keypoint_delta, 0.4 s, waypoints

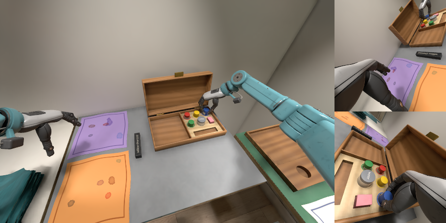R 216 473 515, -2 100 -1, -92 -1 39, 22, tips 15 29 124, 21 67 125, 4 65 125. L -343 354 251, 0 100 0, -19 0 -98, 96, tips 15 12 123, 21 -106 124, 4 -106 125. Base. Head -14 43. Camera 523, 0 69 73, 100 0 0

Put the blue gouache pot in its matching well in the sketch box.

R500508500486500506514500494t501515496i499489497m500495498 L500500500 B500500500
